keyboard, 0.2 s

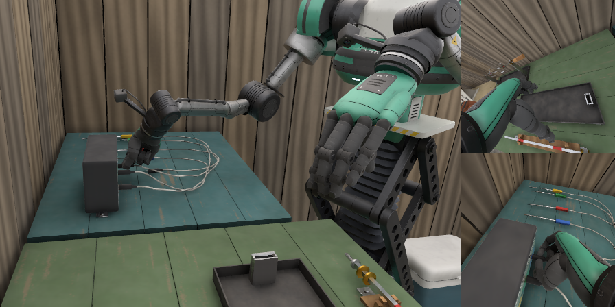R -249 386 937, -43 87 -23, -16 18 97, 0, tips 15 38 105, 18 58 108, 7 45 62, -10 43 56, -22 42 51. L 163 182 481, 0 100 0, 76 0 65, 96, tips 15 12 123, 21 -106 124, 4 -106 125, -13 -107 122, -28 -104 102. Base. Camera 422, 2 33 94, 100 -7 0

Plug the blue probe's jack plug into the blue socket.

R> thumb -2 -10 4 index -2 11 4
